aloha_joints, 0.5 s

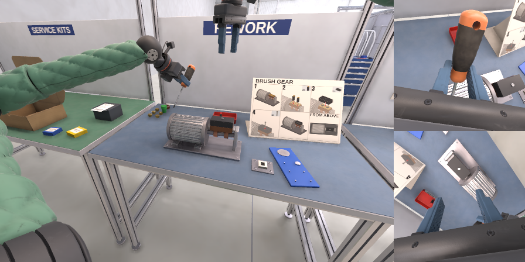R joints 124 -10 -93 56 -57 101 -9, 726 333 411, 0 0 -100, -97 22 0, 55. L joints -24 98 43 116 85 -58 27, 729 527 272, 74 -13 -66, -16 -99 2, 27. Torso joints 513. Base. Camera 135 60 449, 72 49 -49, 56 -83 0
[-0.418, 1.712, 0.744, 2.024, 1.485, -1.005, 0.464, 0.24, 2.166, -0.168, -1.616, 0.978, -1.000, 1.764, -0.154, 0.50, 0.513, 0.000, 0.000, 0.000]

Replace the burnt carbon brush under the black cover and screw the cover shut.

[-0.542, 1.902, 0.675, 1.696, 1.755, -1.252, 0.291, 0.00, 2.166, -0.166, -1.616, 0.983, -1.000, 1.763, -0.151, 0.50, 0.514, 0.000, 0.000, 0.000]
